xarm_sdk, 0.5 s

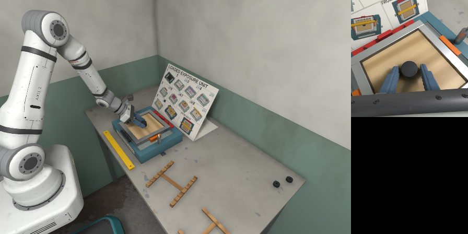R 527 181 92, 63 -28 -73, -40 -92 1, 42. Base. Camera 273 -589 735, 40 68 -61, 86 -52 -1
arm.set_servo_cartesian([526.5, 181.3, 91.7, 179.4, -43.2, -23.0])
arm.set_gripper_position(321)
base.move(0.0, 0.0, 0.0)

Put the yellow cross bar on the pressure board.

arm.set_servo_cartesian([501.6, 159.9, 130.1, 183.4, -37.2, -34.0])
arm.set_gripper_position(352)
base.move(0.1, 0.0, 0.0)
